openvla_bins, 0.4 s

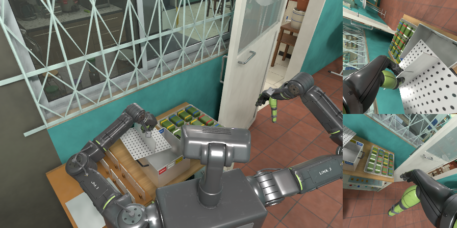R 402 -10 1035, 1 78 62, -28 -60 75, 96, tips 15 -12 123, 21 106 124, 4 106 125, -13 107 122, -28 104 102. L -130 83 1212, -36 53 77, -79 26 -56, 0, tips 15 -39 124, 25 -51 126, 6 -53 125, -10 -43 56, -22 -42 51. Base. Camera 1089, -1 -78 -62

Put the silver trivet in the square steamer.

128 128 128 128 128 128 255 128 128 128 128 128 128 128 128 128 128 128 128 128 128 128 154 125 132 126 125 131 0 129 128 128 128 128 128 128 128 128 128 128 128 128 128 128 128 128 128
